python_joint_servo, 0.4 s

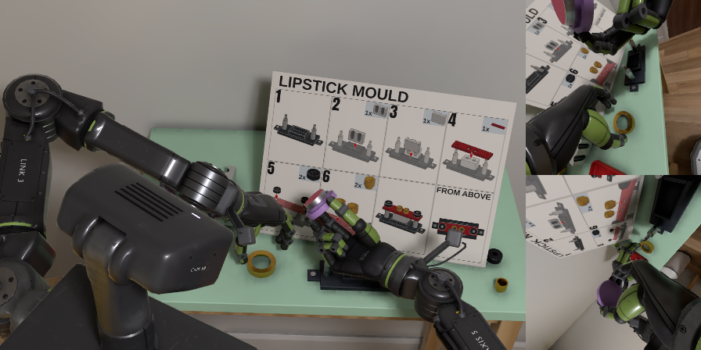R joints 71 66 -77 117 -10 29 -100, 431 -72 201, 4 82 58, 25 55 -80, 50, tips 15 13 125, 24 78 125, 6 78 125, -10 43 56, -22 42 51. L joints 109 34 -106 123 -115 60 -110, 423 29 50, 0 1 -100, -86 50 1, 62, tips 15 -8 124, 24 -85 125, 6 -86 125, -10 -40 66, -21 -39 59. Torso joints 316. Base. Camera -402 -402 1152, 63 33 -70, 48 -88 2
right.servo_j([1.233, 1.145, -1.351, 2.048, -0.179, 0.502, -1.748])
right.gripper.move(0.050)
right.move_thumb(0.015, 0.013, 0.125)
right.move_index(0.024, 0.078, 0.125)
right.move_middle(0.006, 0.078, 0.125)
right.move_ring(-0.010, 0.043, 0.056)
right.move_little(-0.022, 0.042, 0.051)
left.servo_j([1.903, 0.587, -1.852, 2.155, -2.004, 1.046, -1.928])
left.gripper.move(0.062)
left.move_thumb(0.015, -0.008, 0.124)
left.move_index(0.024, -0.085, 0.125)
left.move_middle(0.006, -0.086, 0.125)
left.move_ring(-0.010, -0.040, 0.066)
left.move_little(-0.021, -0.039, 0.059)
torso.move(0.316)
base.move(0.000, 0.000, 0.000)

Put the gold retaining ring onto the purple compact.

right.gripper.move(0.035)
right.move_thumb(0.019, 0.060, 0.109)
right.move_index(0.021, 0.054, 0.119)
right.move_middle(0.006, 0.055, 0.118)
right.move_ring(-0.010, 0.043, 0.055)
right.move_little(-0.022, 0.041, 0.051)
left.servo_j([1.879, 0.588, -1.864, 2.160, -2.043, 1.039, -1.909])
left.move_index(0.024, -0.086, 0.125)
left.move_middle(0.006, -0.085, 0.126)
left.move_little(-0.022, -0.039, 0.060)
